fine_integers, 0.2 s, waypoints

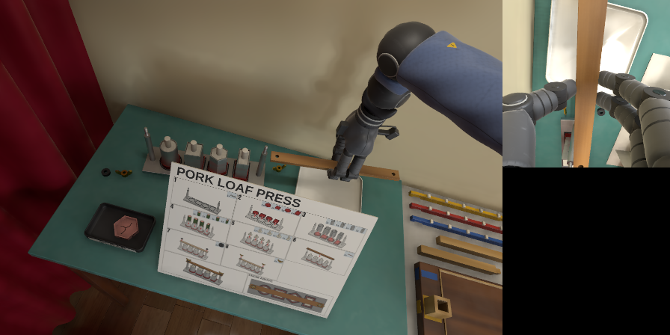R 773 -426 975, 1 0 -100, -100 -6 -1, 22, tips 0 -22 176, 15 22 178, -15 22 178. Base. Camera 284 -190 1608, 56 -2 -83, 16 -98 13
77314,-42630,97475,-22852,21416,-57,2198,0,-2244,17587,1517,2210,17781,-1517,2197,17810,0,0,0

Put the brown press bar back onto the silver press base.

77307,-38432,100221,-22889,21454,-8,700,0,-110,16723,1517,518,17189,-1517,417,17200,-4,-6,-2
